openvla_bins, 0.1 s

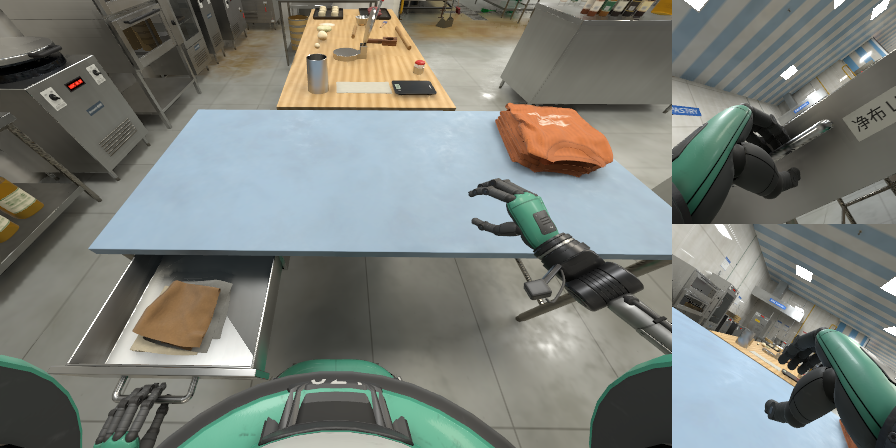R 312 -36 495, -32 -19 93, -18 -95 -26, 49, tips 15 15 124, 21 79 126, 4 79 126, -12 80 122, -28 82 109. L -378 372 485, 1 -47 88, 1 89 47, 29, tips 15 -25 124, 21 -69 125, 4 -69 125, -13 -69 121, -27 -71 109. Base. Head 0 48. Camera 1335, 0 -61 -79

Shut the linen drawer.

128 128 128 128 128 128 130 128 128 128 128 128 128 128 128 128 128 128 128 128 128 128 128 127 130 128 128 128 75 128 128 128 128 128 128 128 128 128 128 128 128 128 128 128 128 128 128 128 128
